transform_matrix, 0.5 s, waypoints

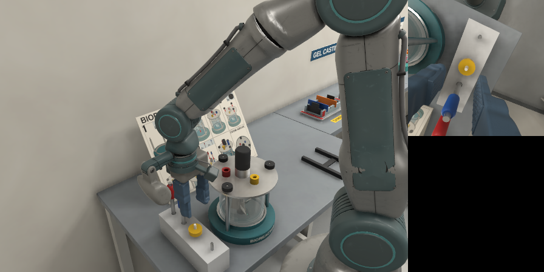R 371 162 168, 0 0 -100, -8 100 0, 43. Base. Camera -100 491 698, 67 -56 -49, -66 -75 -4
matrix: -0.997 -0.083 0.000 0.371 -0.083 0.997 -0.003 0.162 0.000 -0.003 -1.000 0.168; gripper: 0.043
base: 0.000 0.000 0.000

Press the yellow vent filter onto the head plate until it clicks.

matrix: -0.997 -0.083 0.002 0.372 -0.083 0.997 -0.002 0.160 -0.002 -0.002 -1.000 0.084
